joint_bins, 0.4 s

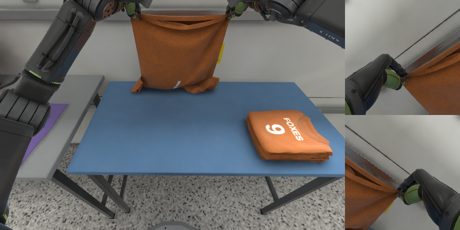R joints 107 43 -88 87 -136 44 -123, 693 -189 1129, 66 11 -74, 73 10 67, 0, tips 17 35 124, 21 49 125, 4 46 125, -13 47 122, -28 48 110. L joints 80 24 -45 85 25 -65 37, 697 119 1126, 66 -9 -74, -74 10 -67, 0, tips 16 -35 123, 22 -49 125, 6 -48 126, -12 -47 122, -27 -48 109. Torso joints 301. Base. Head 0 47. Camera 103 0 1269, 68 0 -73, 0 -100 0

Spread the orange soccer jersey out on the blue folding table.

138 124 130 122 137 134 119 0 128 128 128 128 128 128 128 128 128 128 128 128 128 128 128 128 128 128 130 128 126 129 0 128 128 128 128 128 128 128 128 128 128 128 128 128 128 128 128 128 128 128 128 128
